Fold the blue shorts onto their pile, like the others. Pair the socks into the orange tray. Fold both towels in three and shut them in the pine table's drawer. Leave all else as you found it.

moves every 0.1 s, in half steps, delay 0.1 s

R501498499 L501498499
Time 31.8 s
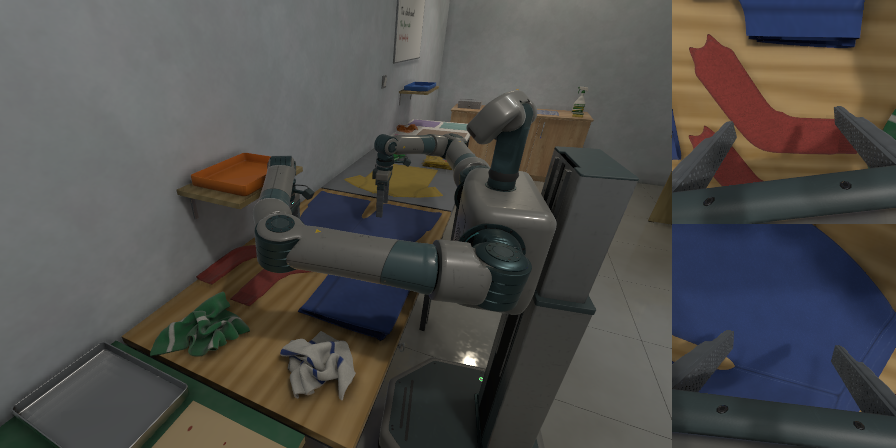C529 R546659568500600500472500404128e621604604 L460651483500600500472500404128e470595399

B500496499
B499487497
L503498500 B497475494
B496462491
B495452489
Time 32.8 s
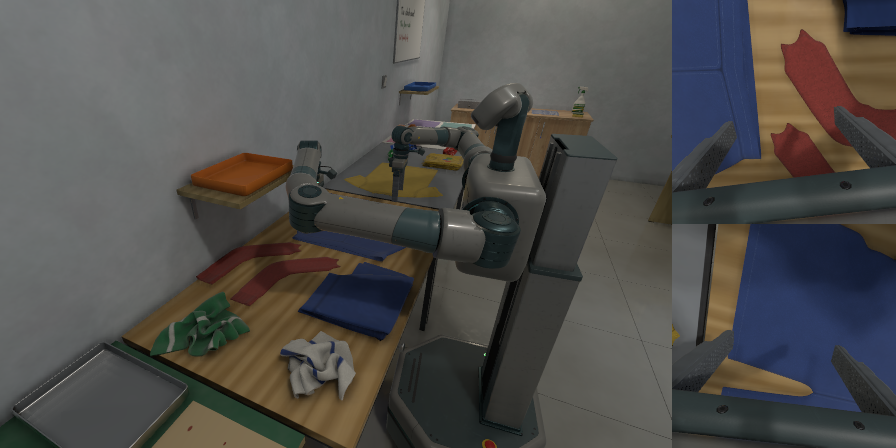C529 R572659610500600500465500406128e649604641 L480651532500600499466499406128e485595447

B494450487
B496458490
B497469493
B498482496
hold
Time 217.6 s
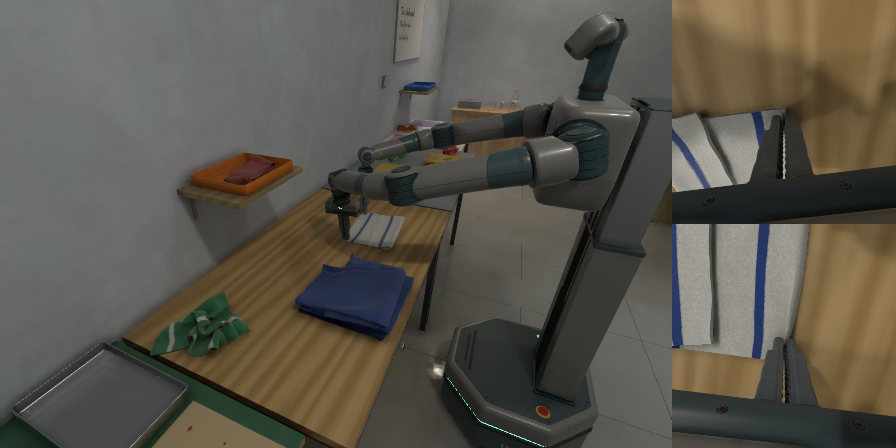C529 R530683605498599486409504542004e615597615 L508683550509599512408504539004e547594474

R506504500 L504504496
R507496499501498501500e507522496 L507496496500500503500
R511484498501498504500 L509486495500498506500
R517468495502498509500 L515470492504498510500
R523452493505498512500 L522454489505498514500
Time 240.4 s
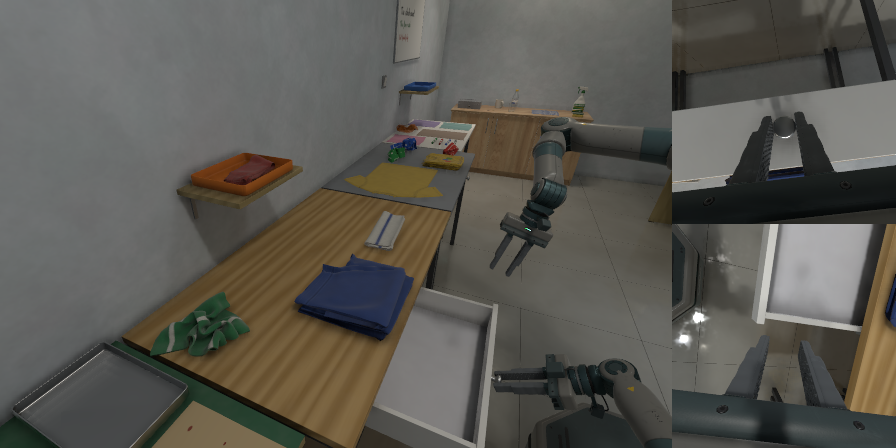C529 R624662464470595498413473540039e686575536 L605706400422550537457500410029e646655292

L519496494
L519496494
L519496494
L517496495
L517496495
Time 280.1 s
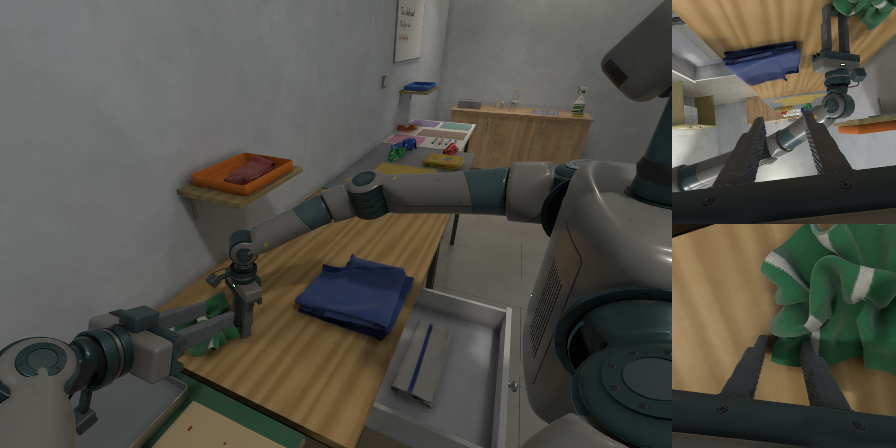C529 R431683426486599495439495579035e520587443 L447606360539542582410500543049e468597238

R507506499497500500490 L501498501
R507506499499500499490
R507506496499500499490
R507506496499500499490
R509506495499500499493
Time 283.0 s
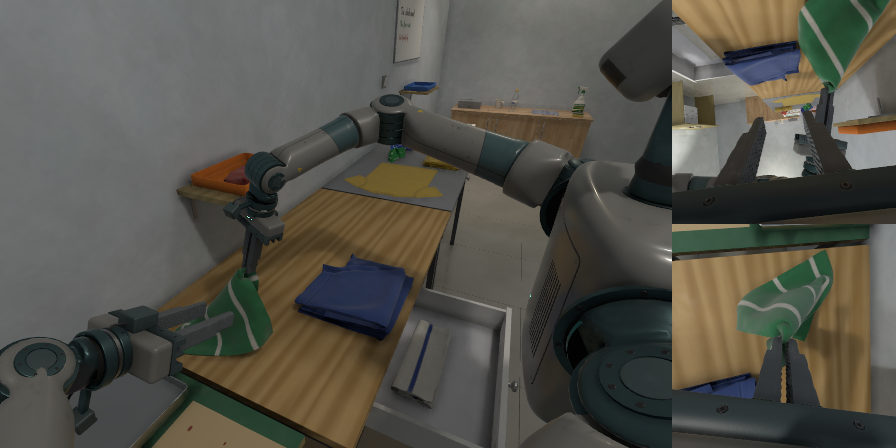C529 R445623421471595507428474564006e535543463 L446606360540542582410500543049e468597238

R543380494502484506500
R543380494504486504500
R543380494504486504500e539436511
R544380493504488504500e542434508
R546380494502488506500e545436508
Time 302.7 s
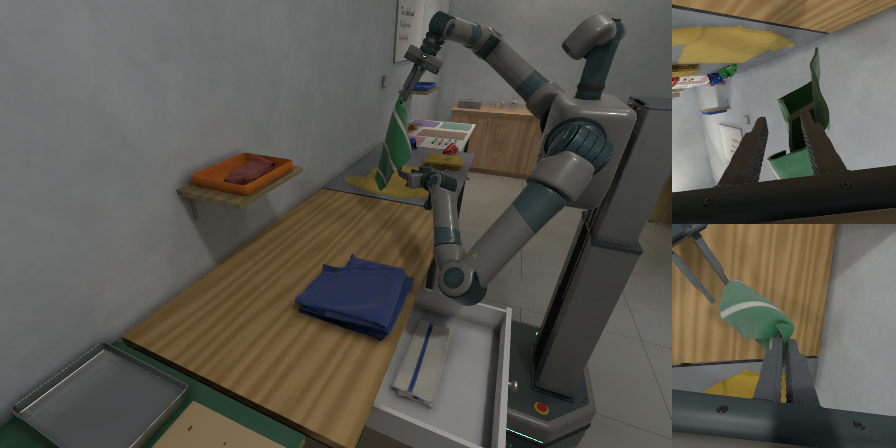C529 R561555590458591506420460545006e653508639 L567619569476518595403500475043e582646430

hold
hold
hold
hold
hold
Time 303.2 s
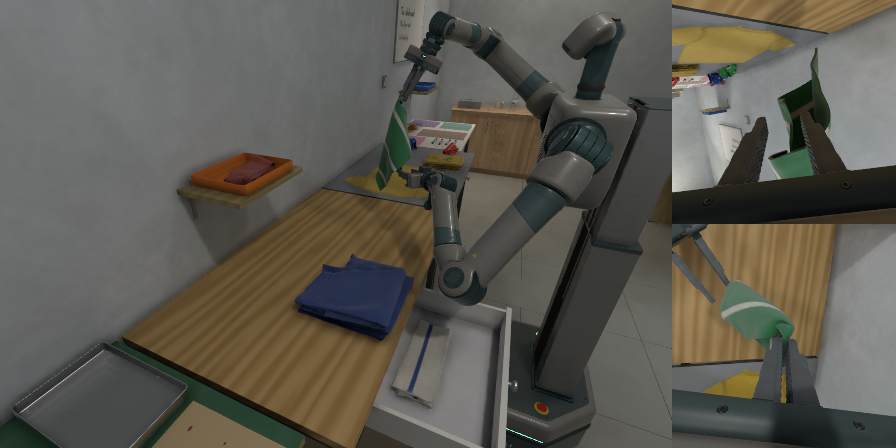C529 R561555589458591506420460545006e653508639 L567619569476518595403500475043e582646430

hold
hold
hold
hold
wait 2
L498500513
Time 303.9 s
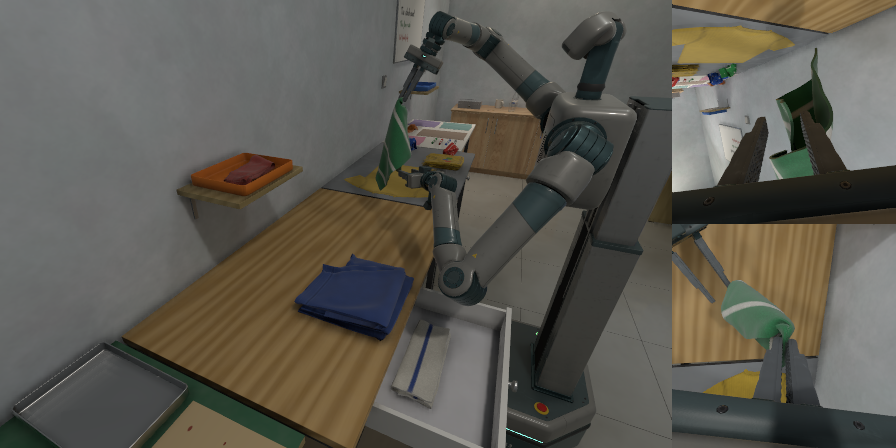C529 R561555590458591506420460545006e653508639 L567619569476518595403500475043e582646430

L493504528501500501497
L486508550
L482508564
L482508564
L487506552
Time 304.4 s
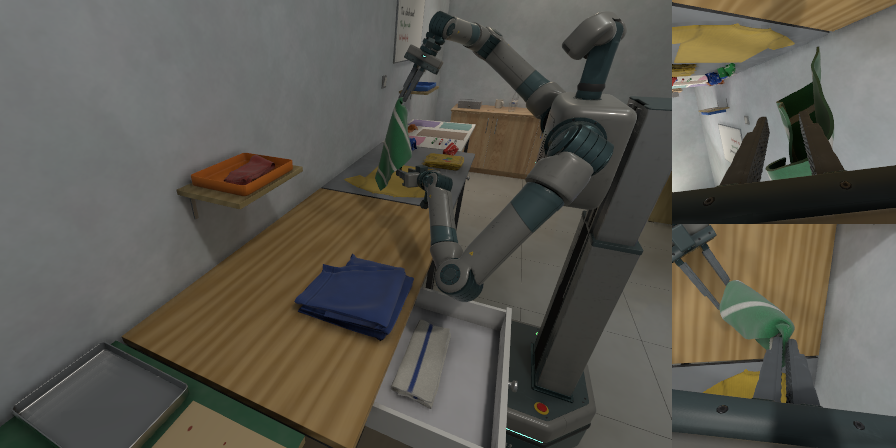C529 R561555590458591506420460545006e653508639 L565620577476517595403500475040e581647439

L493504531
hold
hold
L503498500500500500480
hold
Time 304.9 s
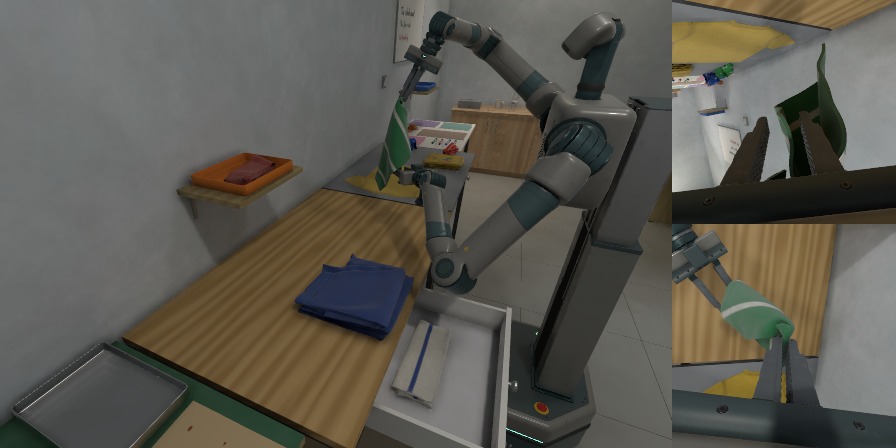C529 R561555589458591506420460545006e653508639 L563621583476517595403500475032e581648443

hold
hold
L501498499500500500480
hold
hold
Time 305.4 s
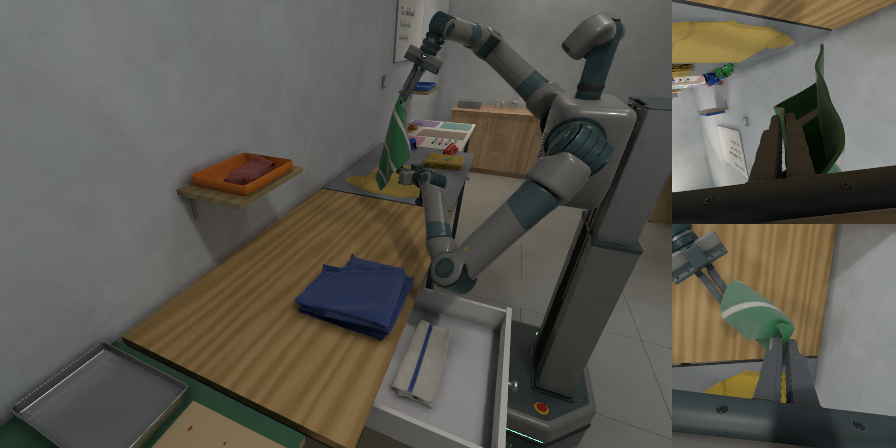C529 R561555590458591506420460545006e653508639 L563621583476517595403500475003e581648443

hold
hold
hold
hold
hold
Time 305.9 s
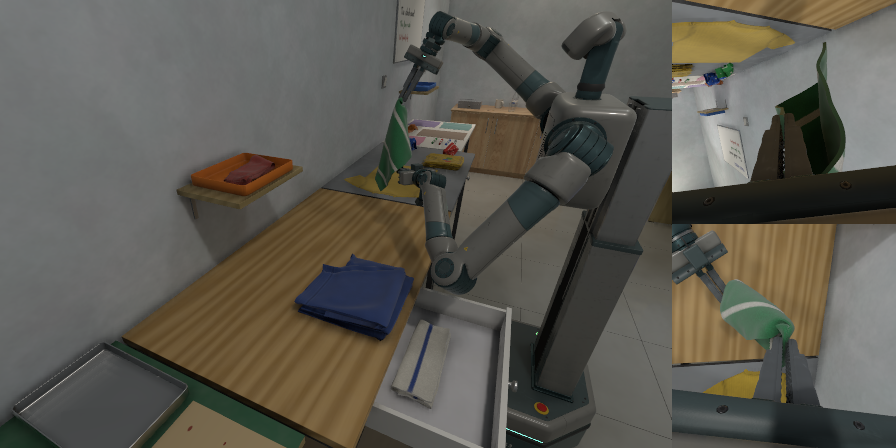C529 R561555590458591506420460545006e653508639 L563621583476517595403500475003e581648443

hold
hold
L502498496
hold
hold
hold
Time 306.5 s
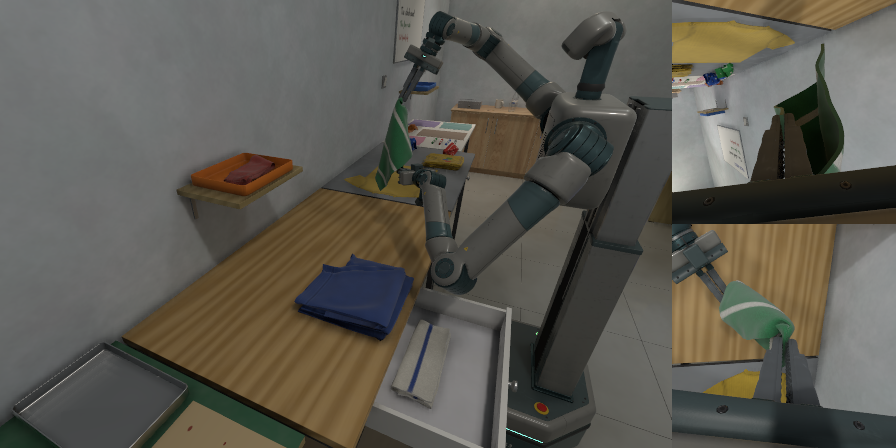C529 R561555590458591506420460545006e653508639 L563621583476517595403500475003e581648442

hold
R500500500500506500500 L501496499499500501500
R496504501499516499500 L503494497497500500500
R491510502497528497500 L503492495494498500500
R488514505496536496500 L506490492493498498500
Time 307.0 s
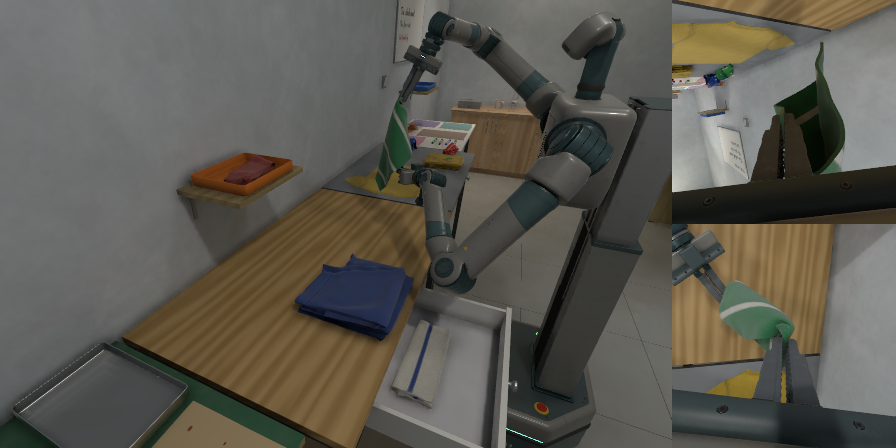C529 R560556590460591508423461551006e652508638 L563621582475519595403500475003e580647443

R486518505495540497490 L505488490492498497500
R484518506495544497500 L505488490492500497500
R485518508495546497500 L506488492490500498500
R485520508495546497500 L508490491490500498500
R486520505493546498500 L508490491489498497500
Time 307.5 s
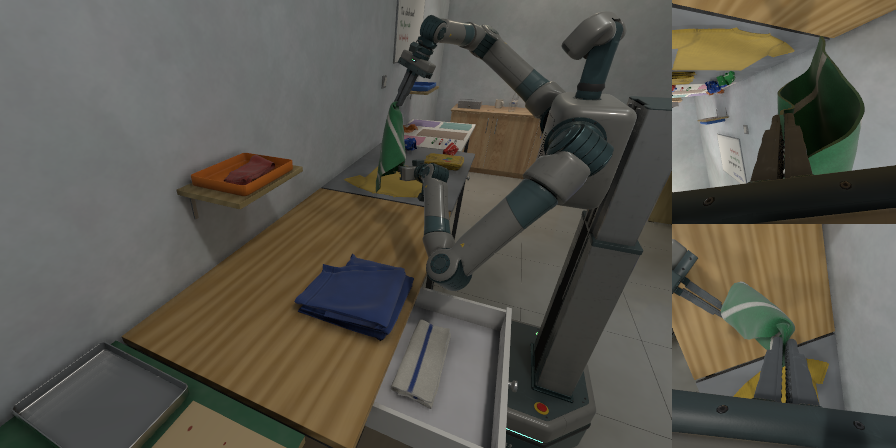C529 R556560592467593517444466575005e646506633 L564619580475526593403500474003e577644444

R487522506493546498500 L508490491489498497500
R485522508493546498500e472500474 L509490489488500495500
R485522508493544498500e472500474 L509490489488500495500
R485522508492544500500e470502476 L508490488488498495500
R484522506492544500500 L508490488488498495500
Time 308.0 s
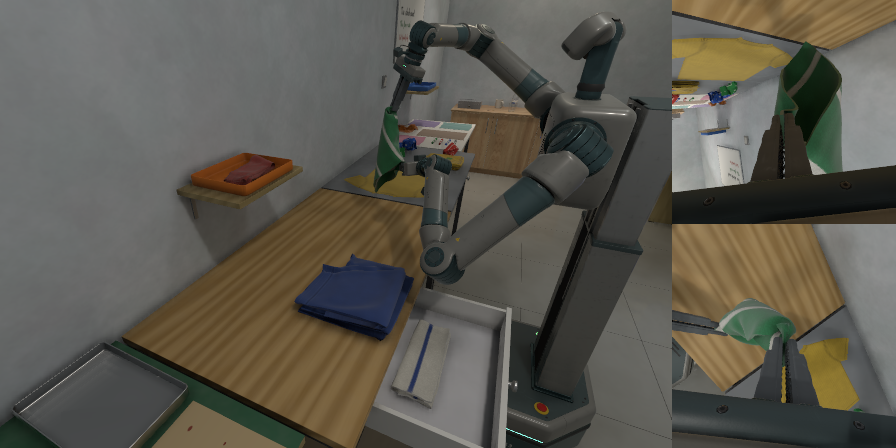C529 R553565593474594521467471590005e640506628 L565617579475534591404500474003e572640447

R485524508492546500500 L508488488488498495500
R485524508492544500500 L509490489488498495500
R485526508493544501500 L506490489486498494500
R485524508493544501500 L508492488486498494500
R485524508493546501500 L508490488485498495500
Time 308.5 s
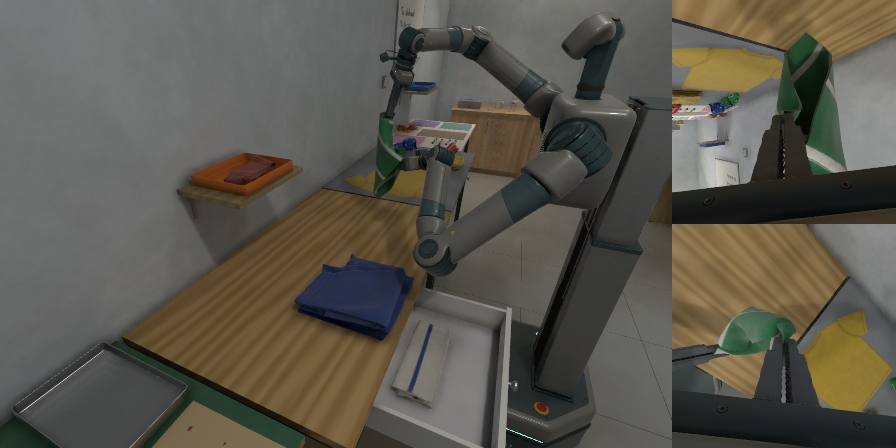C529 R549570595482596522498477597005e635508624 L566615576475543587404502472003e568636450

R485526508493546501500 L509490486485498495500
R485528508491546502500 L509490486485498492500
R484528506491544502500 L511492488485498492500
R484526506493544504500 L509490489485498492500
R485528508493544504500 L511490488485498492500
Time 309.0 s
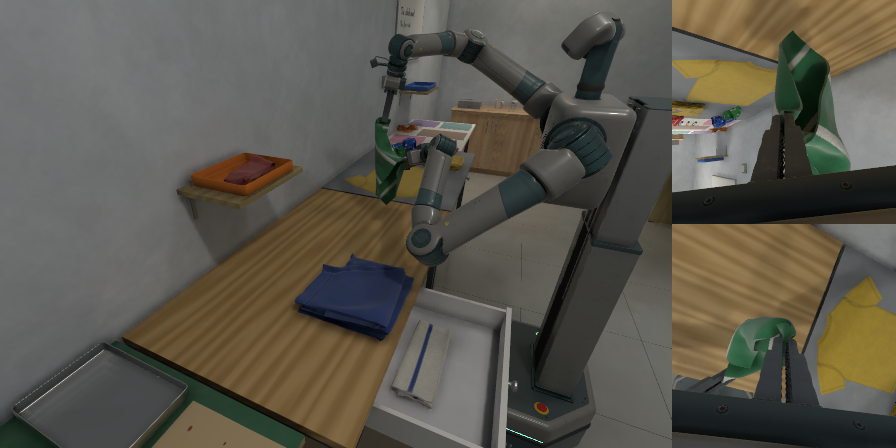C529 R546576597488597522529483594005e630511621 L568614574477553582404503471003e563630455

R485528508493546504500 L509490486484498491500
R484528506493546504500 L509492486485498489500
R484530506493546504500e475518484 L509492486485498489500
R484532506493544504500e477518486 L511492485485496489500
R484532506494544505500 L511492485482496489500
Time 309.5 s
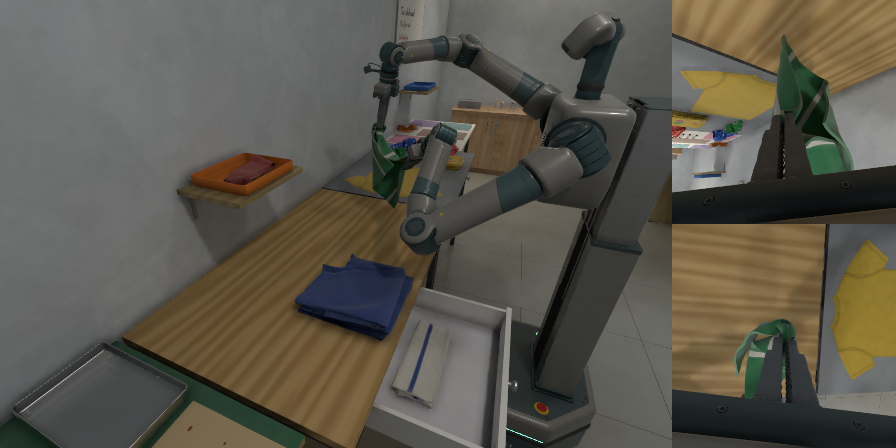C529 R542584599493598519561489579005e625514619 L570613571480564574405507468003e559624460

R484532506493544507500 L512490484481496488500
R484532506493544507500 L512492484481496488500
R484534506493544507500 L511492482482496486500
R483534505494546505500 L511492482481496485500e475454514
R483534505495546507500 L511492482483496483500e469440504
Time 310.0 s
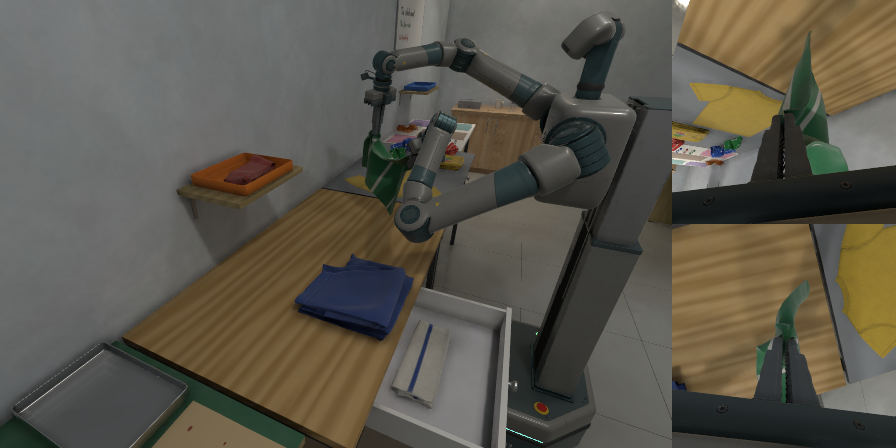C529 R538590600495599516581495559005e622518618 L571611568484574565407510465003e555616465

R481534503495546507500 L512492481483494483500e465430497
R484536503497544508500 L512492481481494482500e465424494
R483538505497544508500 L512492481481494482500e469426493
R483538505495544510500 L512492481480494480500e472430493
R483538505495544510500 L514492480481494479500e480444496
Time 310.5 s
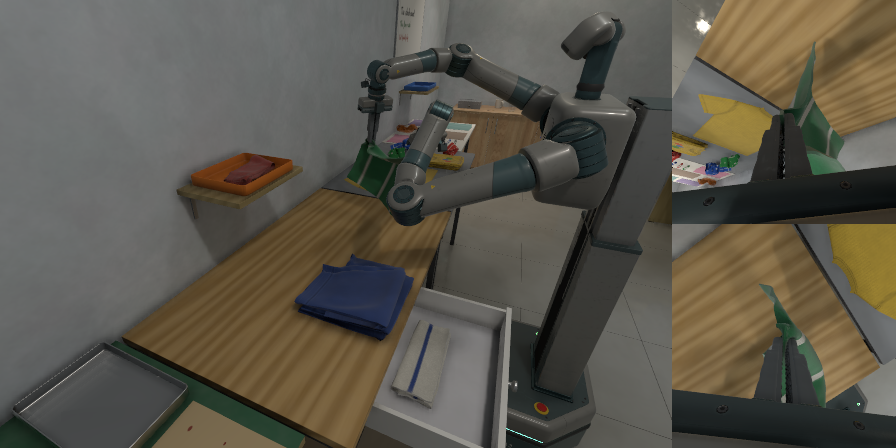C529 R534598601495599515595501530005e619523617 L573610564491584554410516459003e548601465

R484538503495544510500 L514492480481494479500e482448495
R483538505497546508500 L514492480483492478500e485448495
R483538505497544508500 L512492481483492478500e486456494
R486534502498538507500 L511494482486492481500
R489526502498530507500 L509494486490494485500
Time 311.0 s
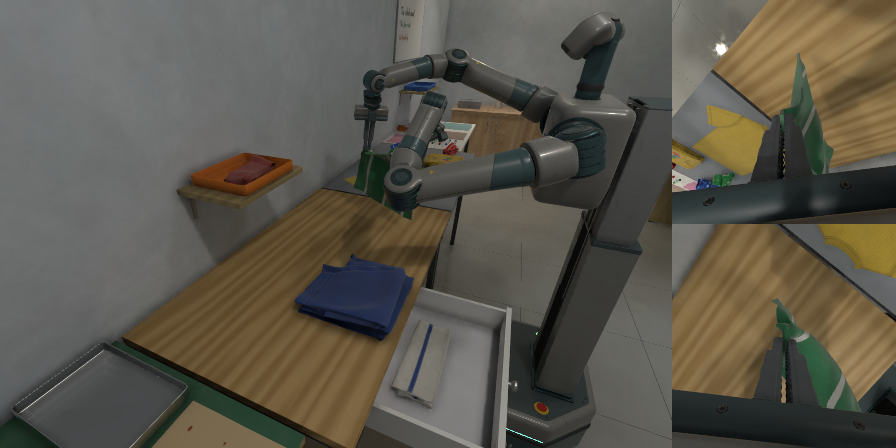C529 R530607602494599514600506499005e616527615 L575609560501590543416524452003e545591464

R494514502
L507496496
R503500500501504501500 L504498499499500499500
L504498499
hold
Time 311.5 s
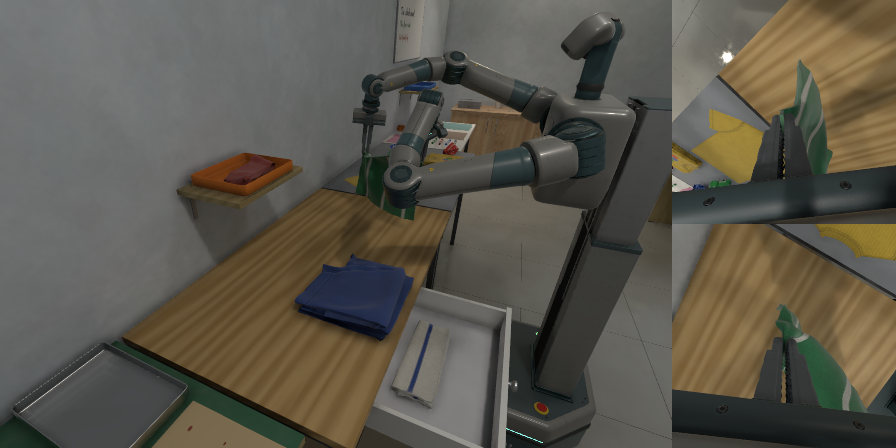C529 R529609602493599515599508491005e615528615 L576609559504592540417526450003e545590465

hold
hold
hold
hold
hold
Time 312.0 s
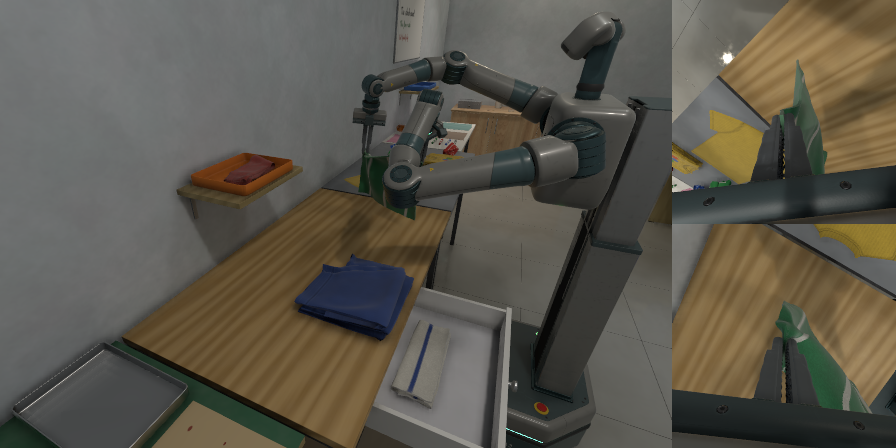C529 R529609602493599515599508491005e615528615 L576609559504592540417526450003e545590465

hold
hold
hold
hold
hold
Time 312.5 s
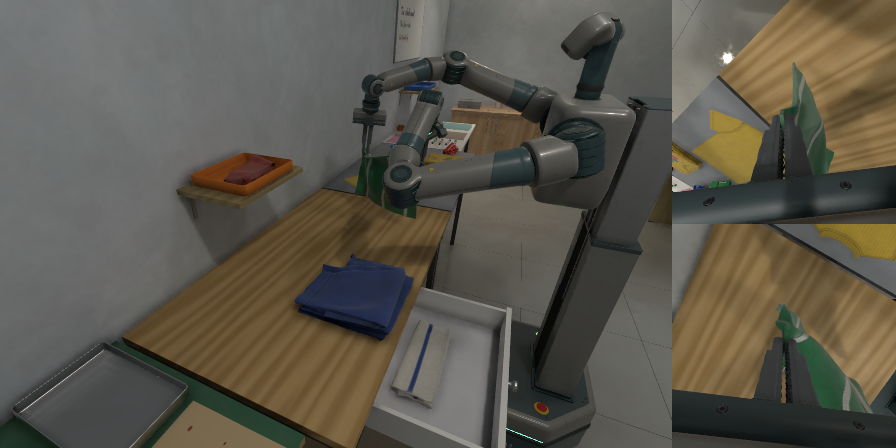C529 R529609602493599515599508491005e615528615 L576609559504592540417526450003e545590465

hold
hold
hold
hold
hold
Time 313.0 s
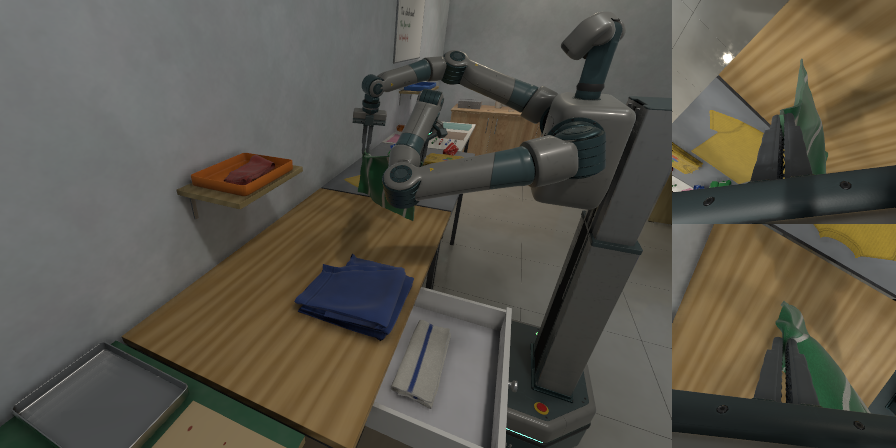C529 R529609602493599515599508491005e615528615 L576609559504592540417526450003e545590465

hold
hold
hold
hold
hold
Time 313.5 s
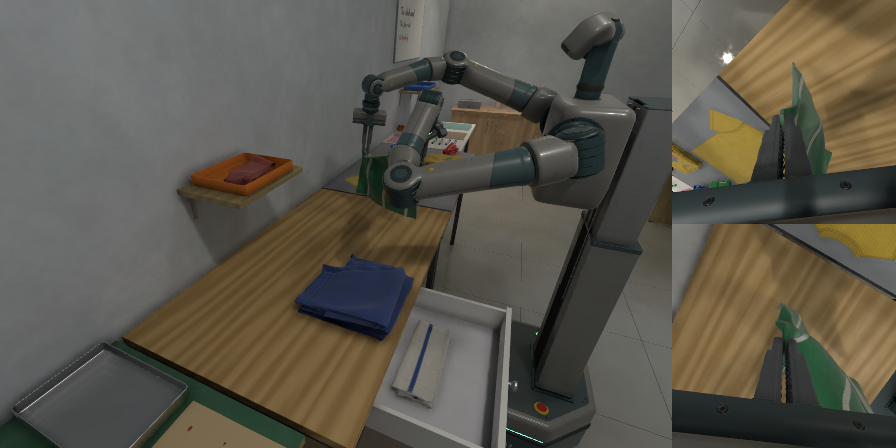C529 R529609602493599515599508491005e615528615 L576609559504592540417526450003e545590465

hold
hold
hold
hold
hold
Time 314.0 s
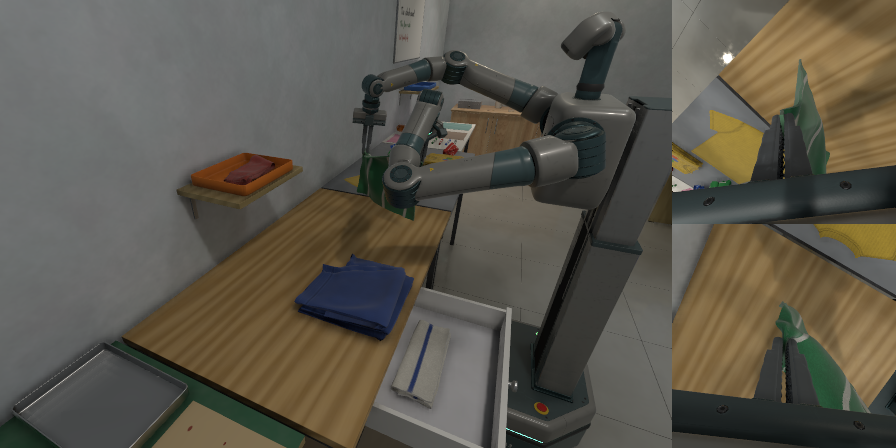C529 R529609602493599515599508491005e615528615 L576609559504592540417526450003e545590465

hold
hold
hold
hold
hold
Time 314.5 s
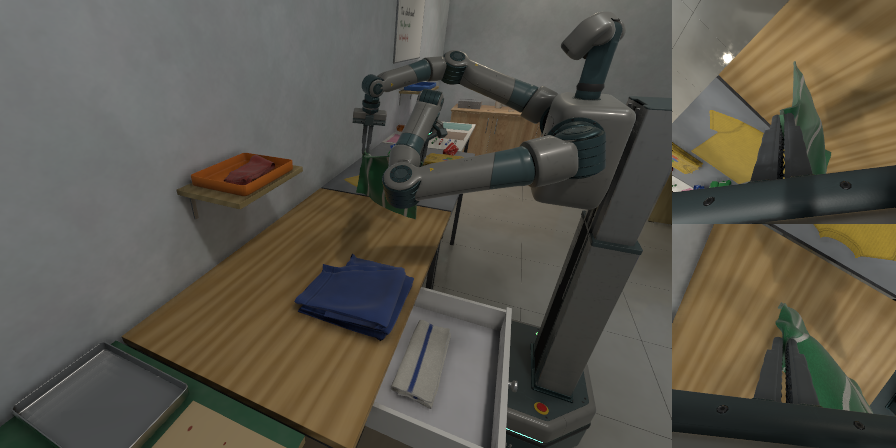C529 R529609602493599515599508491005e615528615 L576609559504592540417526450003e545590465

hold
hold
hold
hold
hold
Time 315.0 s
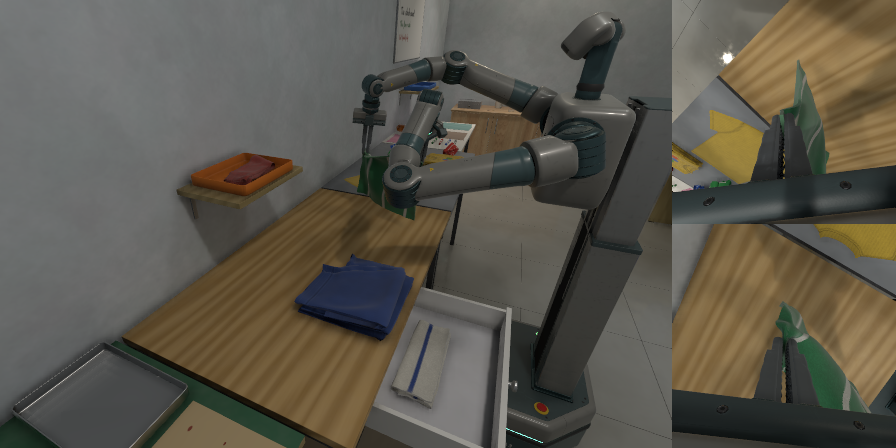C529 R529609602493599515599508491005e615528615 L576609559504592540417526450003e545590465

hold
hold
hold
hold
hold
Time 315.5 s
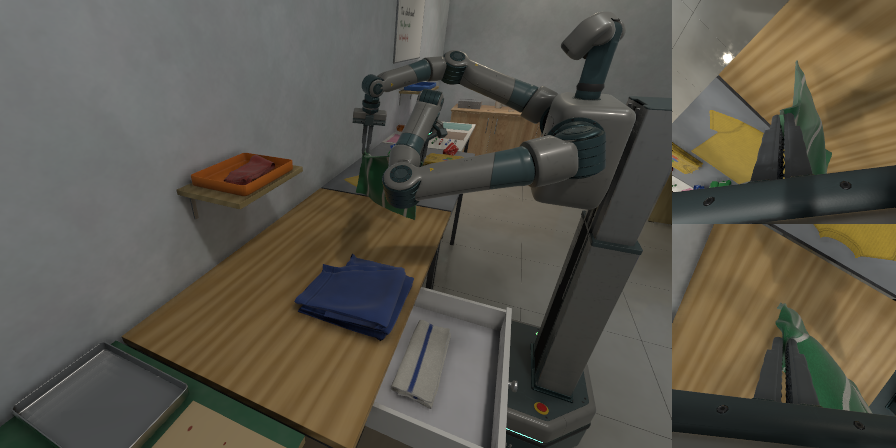C529 R529609602493599515599508491005e615528615 L576609559504592540417526450003e545590465

hold
hold
hold
hold
hold
hold
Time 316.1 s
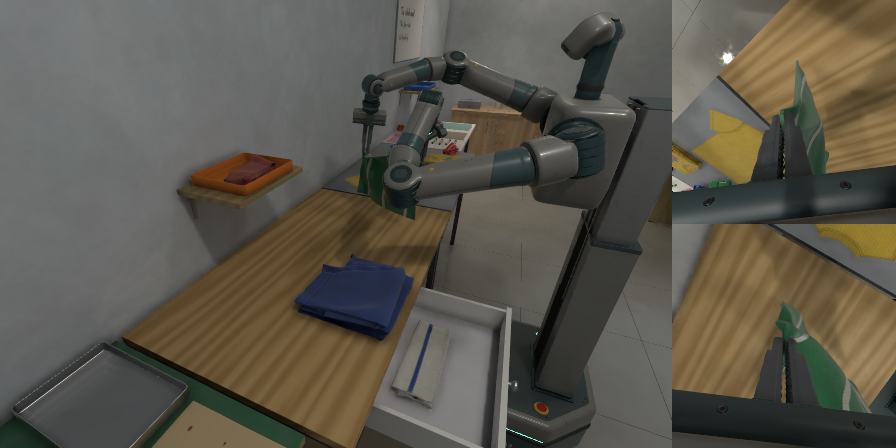C529 R529609602493599515599508491005e615528615 L576609559504592540417526450003e545590465

hold
hold
hold
hold
R512502513 L512502513499500496500
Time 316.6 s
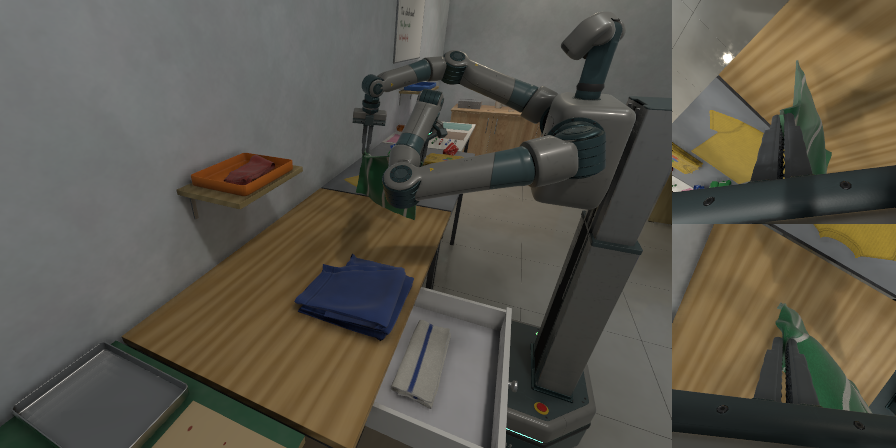C529 R529609602493599515599508491005e615528615 L576609559504592540417526450003e545590465

R522508528 L522506528499502493500
R538518552499502501500 L540514550496504487500
R549530567496502501500 L551520567494506484500
R554542573 L557532573493506480500
R551556567496502501500 L553544568493506480500
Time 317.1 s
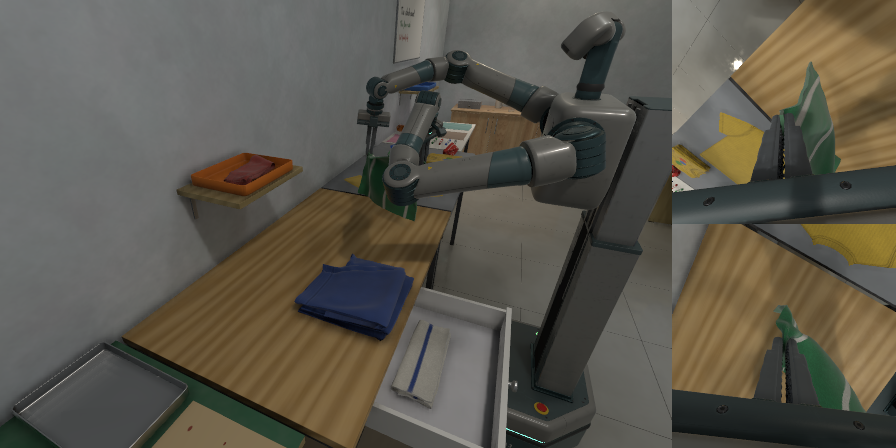C529 R536614612493599513599509491005e622529625 L583612569514592536418531452003e547592476

R533570540496502501500 L534562542498502483500
R509582510497504503500 L511574512502500487500
R486586478497504503500 L487580479503494492500
R469582456498504504500e455554470 L471582456503492495500
R461578444500502506500e449550457 L462580443503490497500
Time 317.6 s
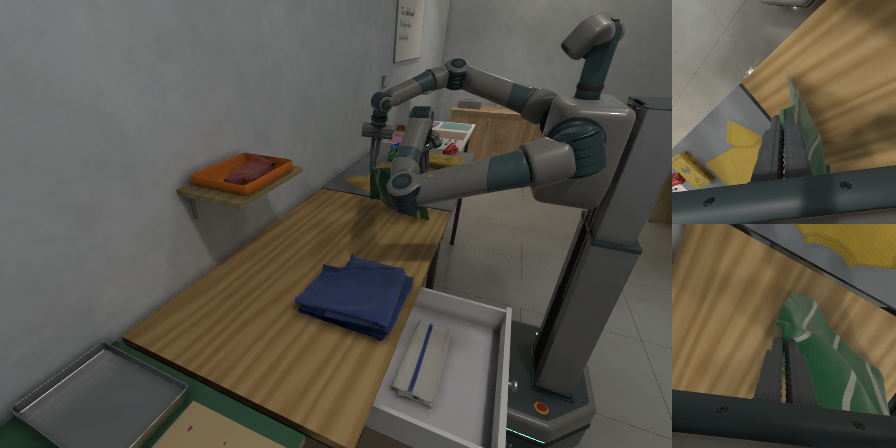C529 R537632613492599511599509488005e622537629 L584629570522591536422538450003e550604474

R458574438 L460578440503488497500
R458572438500502506500 L460574440501488499500
R457572437500502506500 L460574440501490499500
R455572438498502507500 L460574440501490499500
R456570435498502507500 L458574438501492499500
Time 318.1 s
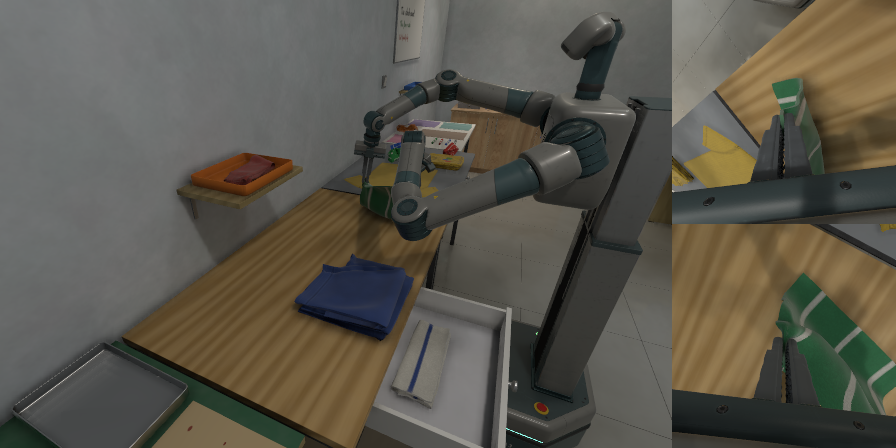C529 R527648600489599510598512488005e612548619 L575645558520590539427540445003e553614455

R456568435 L457572437501492499500
R457566434498504507500 L457570437501492499500
R454566434 L458570435501492499500
R456564432498504507500 L457568434500492500500
R456564432498502507500 L456568432500492500500
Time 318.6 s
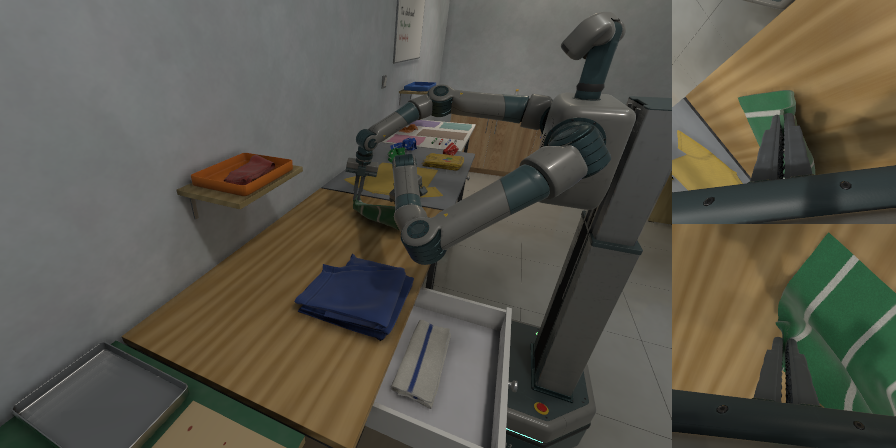C529 R517662587486599509598515485005e603561606 L565660545519589541430542442003e558620437

R456562432498502507500 L456566432500492500500
R454560431498502507500 L456564432500492500500
R453560429498504507500 L456562429500492500500
R452558428498504507500 L453560426500490500500
R453556429500504508500 L456556429500490500500
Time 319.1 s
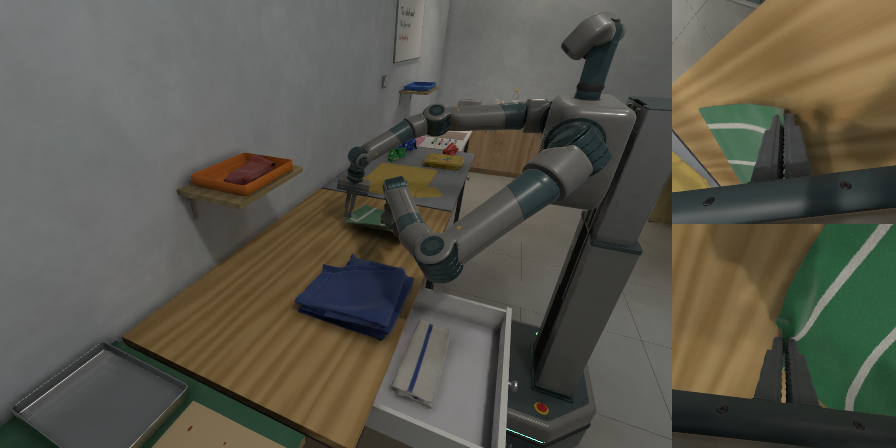C529 R508674573484598508597517484005e597577587 L556673532517589542433542439003e563622421

R464544441500502508500 L464546441
R474530456 L474532459499494501500
R486518472500502506500e508572377 L482520471
R497510484e509556399 L491510484
Re507536432
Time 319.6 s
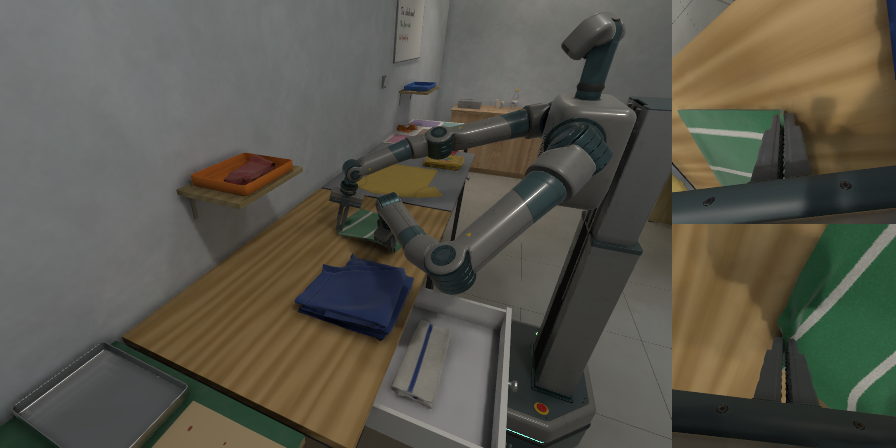C529 R501680564481598507596520483005e597591563 L550680523516589542435542436003e567621414

hold
hold
hold
hold
hold
hold
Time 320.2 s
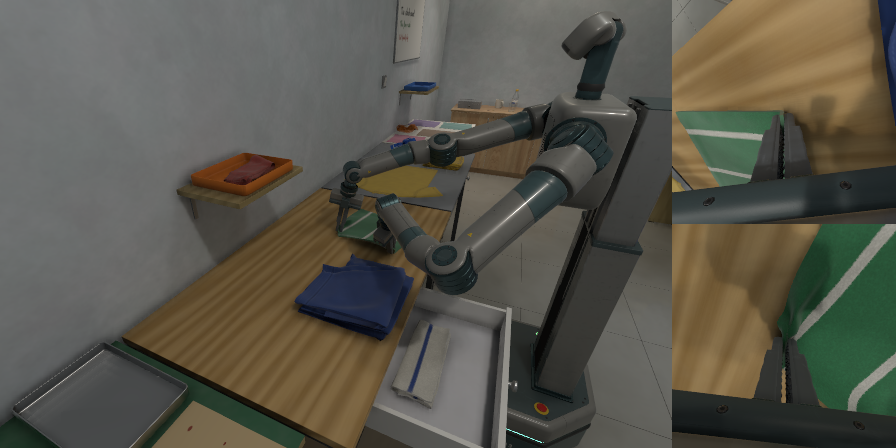C529 R501681564480598507596521483005e597593559 L550680523515589542435542436003e567621413

hold
L503498503
hold
R510500502
hold
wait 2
